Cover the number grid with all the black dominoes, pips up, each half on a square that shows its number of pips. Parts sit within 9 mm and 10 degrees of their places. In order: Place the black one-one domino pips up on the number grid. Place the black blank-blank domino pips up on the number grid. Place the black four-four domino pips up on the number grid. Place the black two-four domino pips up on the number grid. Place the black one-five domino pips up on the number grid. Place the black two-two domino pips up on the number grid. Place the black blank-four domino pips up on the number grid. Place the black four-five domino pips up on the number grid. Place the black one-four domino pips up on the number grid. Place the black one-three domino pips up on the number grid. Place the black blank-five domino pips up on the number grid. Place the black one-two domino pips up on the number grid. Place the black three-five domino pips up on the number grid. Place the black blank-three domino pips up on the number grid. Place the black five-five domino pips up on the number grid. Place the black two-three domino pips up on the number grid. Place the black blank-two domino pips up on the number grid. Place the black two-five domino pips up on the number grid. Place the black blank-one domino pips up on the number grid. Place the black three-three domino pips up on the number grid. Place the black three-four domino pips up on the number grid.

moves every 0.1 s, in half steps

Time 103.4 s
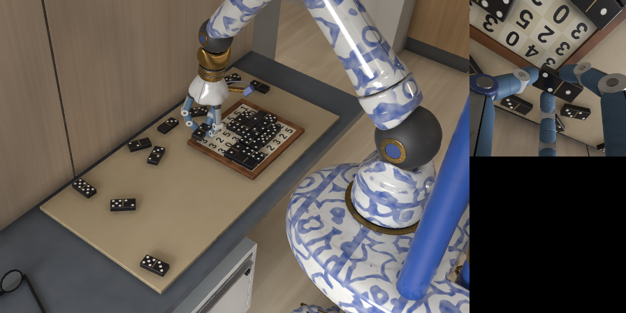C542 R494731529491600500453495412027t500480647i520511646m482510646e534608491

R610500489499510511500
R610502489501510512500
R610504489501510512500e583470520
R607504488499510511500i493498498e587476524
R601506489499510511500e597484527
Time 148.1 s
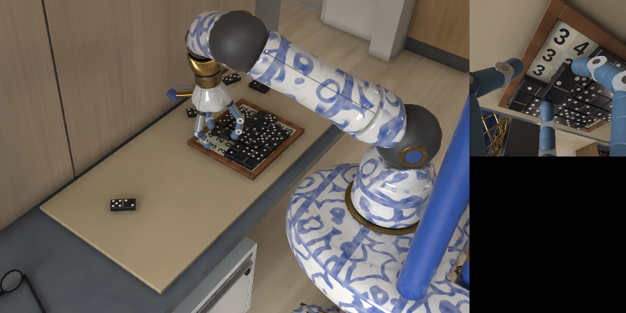C542 R499733525516599497559493581060t500463646i533518646m466519647e506628460

Ri496500500m506499499
R502506501498502499500
R501514503494504499500
R501520503494504499500i495500499m506499498
R502518501
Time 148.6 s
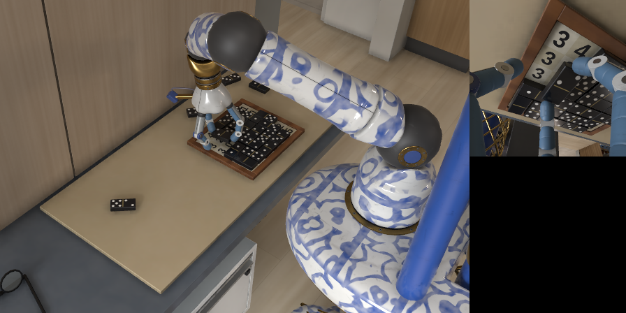C542 R499736525517598494560495580060t500463646i534519647m467518647e505630462

R502512501i494500499
R500510500
R501506498
R501502498m506500499
Ri493499499
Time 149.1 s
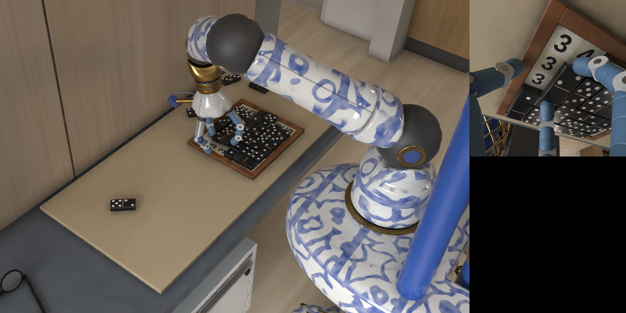C542 R500738525517598494560495579060t500463646i534519647m467518646e505631463

hold
hold
R500500500t500494500i499503499m500503500
R500502500t500493500i500504499m498505500
Ri501504499m497505500
Ri502502499m497504500
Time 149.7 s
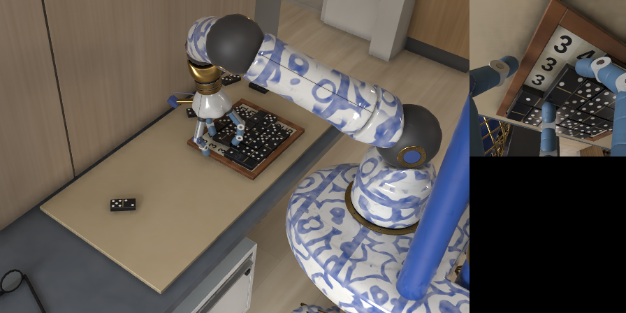C542 R499738525517598494560495579068t500457646i534522646m465522646e505631463

Ri502501500m497502500
R500498500i504500500m497499500
R500488500i503499501
R502478501
R502476501
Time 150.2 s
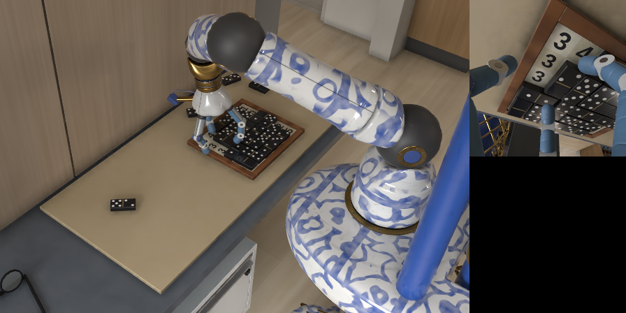C542 R500736525517598494560495580072t500456646i538522646m462522646e505630462

R500480500
R500488500
hold
hold
hold
R499492497t500505500i495497500m505497500
